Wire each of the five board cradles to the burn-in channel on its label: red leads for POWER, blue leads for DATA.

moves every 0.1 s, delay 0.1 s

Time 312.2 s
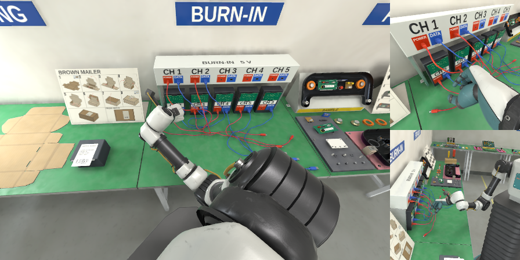C549 R472641389456578545572501570011t515528625i516566625m507543574r490541566l479539560e522634292 E451549

R473547506501478501500
R477545510501480500500
R480541513501483501500
R485532514501489501500
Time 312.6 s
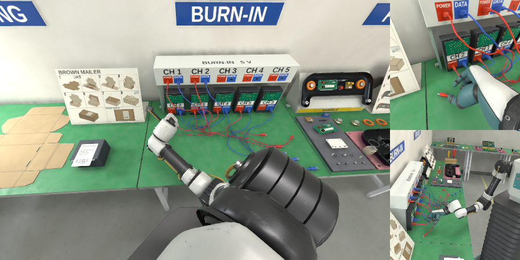C549 R462659392445577532550500587011t515528625i516566625m507543574r490541566l479539560e525634292 E451549

R490523512
R496512508
R499504503
hold
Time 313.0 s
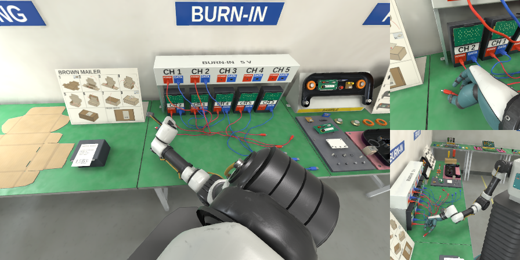C549 R459666395443576530546500589011t515528625i516566625m507543574r490541566l479539560e523633294 E451549

R500498499
hold
R499500500
R496504502
R493509503
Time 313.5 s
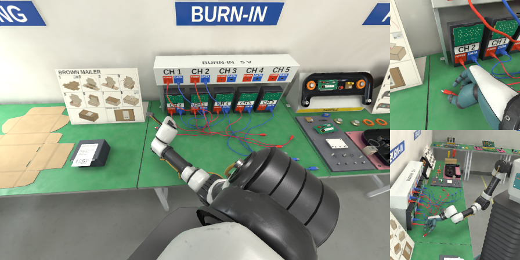C549 R459667396443576530547500588011t515528625i516566625m507543574r490541566l479539560e522633294 E451549

R492512503
R493511502t500506500i500496500
R496508501
R498505500t500506500i500495500
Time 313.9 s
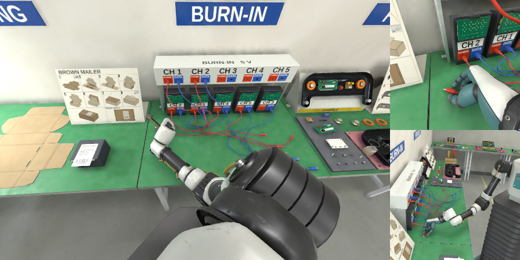C549 R456672397443577530547500588006t515532625i516563625m507543574r490541566l479539560e519632295 E451549

Rt500505500i500495500
Rt499506499i500495500
R500501500500500499500t499507499i500495500
Rt499505499i500497499
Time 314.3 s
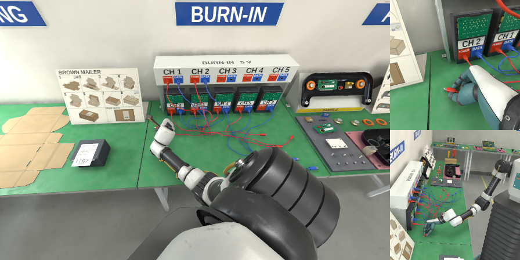C549 R456672397443576530546500589001t516535625i516559626m507543574r490541566l479539560e519632296 E451549

Rt500511496i502491496m500500498r500500498l500500498
Rt501518493i503485494m500500497r500500497
Rt501520493i503484494m500500497l501500497
Rm500500497r500500497
